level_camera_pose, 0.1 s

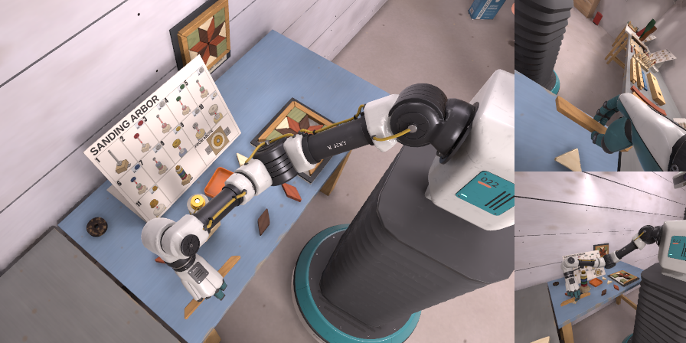R -89 963 204, 0 100 0, 76 0 -65, 16, tips 15 32 124, 24 63 125, 6 63 125, -10 41 58, -22 41 52. Base. Camera 1051, 2 88 48, 100 -3 0
R478741301500600500576500435016t500500500i500500500m500500500r500500500l500500500 B500500500

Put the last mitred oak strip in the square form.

R482735303500600500570500429001t500505498i500497499m500497499
